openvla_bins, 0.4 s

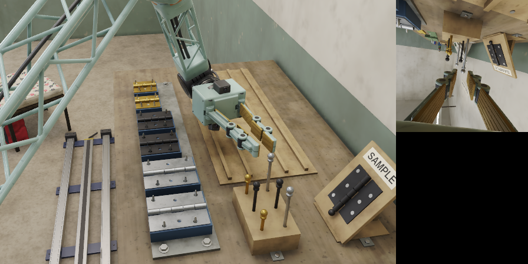R 138 25 885, 42 51 -75, 91 -23 35, 30. Base. Camera 659, 1 -83 -56

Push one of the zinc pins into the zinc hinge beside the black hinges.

129 128 128 128 128 128 44 128 128 128
